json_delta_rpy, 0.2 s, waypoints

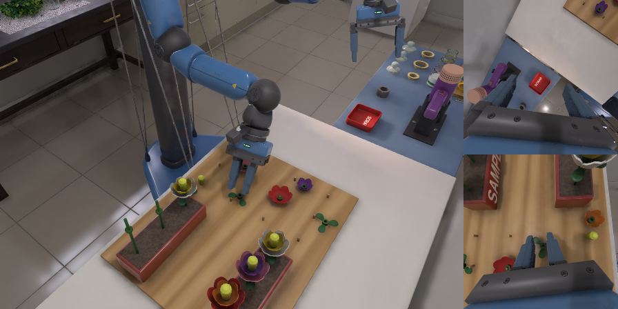R 507 -393 59, 8 -53 -85, -99 -15 0, 26. L 632 43 253, 29 -10 -95, -89 -40 -23, 94. Base. Camera 807 -846 711, -41 58 -71, 81 58 0

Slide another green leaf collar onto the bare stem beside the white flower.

{"right": {"position": {"x": -0.4, "y": 0.7, "z": -4.3}, "rotation": {"roll": 0.3, "pitch": -0.4, "yaw": 0.0}}, "left": {"position": {"x": -0.1, "y": -0.2, "z": 0.0}}, "base": {"forward": -0.1, "left": -0.1, "turn_left": 0.0}}
